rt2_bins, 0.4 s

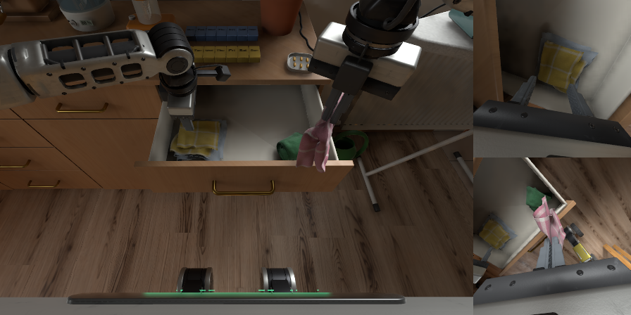R 368 -156 927, 0 0 -100, -53 -85 0, 3. L 504 115 784, 26 5 -97, -97 0 -26, 62. Base. Head 0 57. Camera 110 0 1197, 54 0 -84, 0 -100 0

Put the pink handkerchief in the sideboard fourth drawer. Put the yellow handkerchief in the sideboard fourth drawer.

0 128 128 128 128 128 128 246 112 139 160 115 152 126 89 128 128 128 128 128
